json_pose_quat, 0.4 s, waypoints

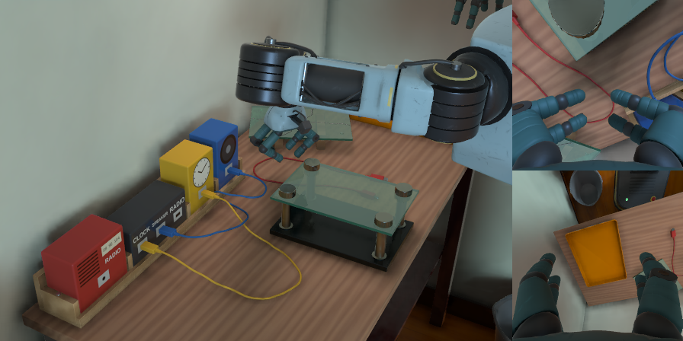R 363 -394 1077, 0 0 -100, 0 100 0, 112, tips 19 -66 131, 19 66 131, -19 66 131, -19 -66 131. L 494 107 847, 0 0 -100, 32 95 0, 28, tips 19 22 109, 19 -22 109, -19 -21 109, -19 22 109. Base. Camera -352 1058 1599, 60 -61 -52, -71 -70 1
{"right": {"position": [0.363, -0.394, 1.077], "rotation": [0.001, -0.001, -1.000, 0.000], "gripper": 0.112, "thumb": [0.019, -0.066, 0.131], "index": [0.019, 0.066, 0.131], "middle": [-0.019, 0.066, 0.131], "ring": [-0.019, -0.066, 0.131]}, "left": {"position": [0.494, 0.107, 0.847], "rotation": [0.001, -0.164, -0.986, 0.000], "gripper": 0.028, "thumb": [0.019, 0.022, 0.109], "index": [0.019, -0.022, 0.109], "middle": [-0.019, -0.021, 0.109], "ring": [-0.019, 0.022, 0.109]}, "base": [0.000, 0.000, 0.000]}

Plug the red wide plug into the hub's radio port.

{"right": {"position": [0.363, -0.393, 1.078]}, "left": {"position": [0.465, 0.058, 0.847], "rotation": [0.006, -0.546, -0.838, -0.003], "middle": [-0.019, -0.022, 0.109]}}
